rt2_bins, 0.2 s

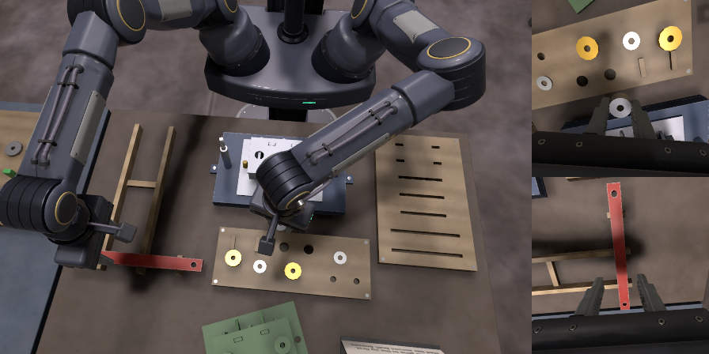R 641 -299 147, 1 0 -100, 100 0 1, 46. L 550 10 78, 0 0 -100, -31 -95 0, 29. Base. Camera 765 11 801, -40 -5 -91, -10 100 -2

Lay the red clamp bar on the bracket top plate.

0 128 128 128 128 128 128 149 97 116 146 128 127 118 254 128 128 128
